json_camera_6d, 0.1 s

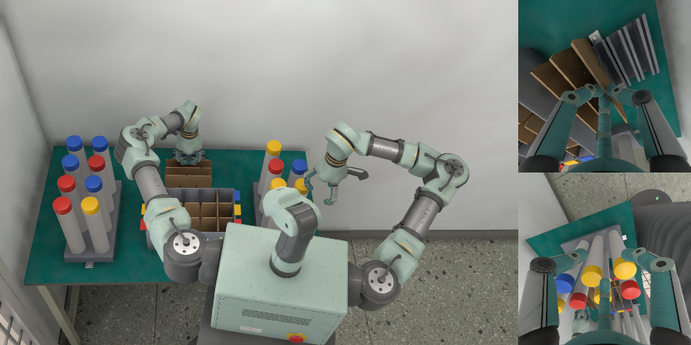R 190 53 1467, -12 59 80, -69 53 -49, 58, tips 0 -37 147, 32 18 147, -32 19 147. L -247 -42 1740, -12 59 80, -7 -81 58, 1, tips 0 11 147, 7 -4 147, -6 -4 147. Base. Camera 2264, 12 -59 -80
{"right": {"position": [0.190, 0.053, 1.467], "rotation": [0.709, 0.614, -0.347, -0.695, 0.525, -0.491], "gripper": 0.058, "thumb": [0.000, -0.037, 0.147], "index": [0.032, 0.018, 0.147], "middle": [-0.032, 0.019, 0.147]}, "left": {"position": [-0.247, -0.042, 1.740], "rotation": [-0.990, -0.011, -0.141, -0.074, -0.810, 0.582], "gripper": 0.001, "thumb": [0.000, 0.011, 0.147], "index": [0.007, -0.004, 0.147], "middle": [-0.006, -0.004, 0.147]}, "base": [0.000, 0.000, 0.000]}

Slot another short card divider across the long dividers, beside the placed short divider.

{"right": {"position": [0.189, 0.053, 1.467], "rotation": [0.709, 0.614, -0.347, -0.695, 0.525, -0.491], "gripper": 0.058, "thumb": [0.000, -0.037, 0.147], "index": [0.032, 0.019, 0.147], "middle": [-0.031, 0.019, 0.147]}, "left": {"position": [-0.244, -0.059, 1.718], "rotation": [-0.990, -0.010, -0.141, -0.074, -0.810, 0.581], "gripper": 0.015, "thumb": [0.000, -0.010, 0.134], "index": [-0.018, 0.010, 0.127], "middle": [0.017, 0.010, 0.127]}, "base": [0.000, 0.000, 0.000]}
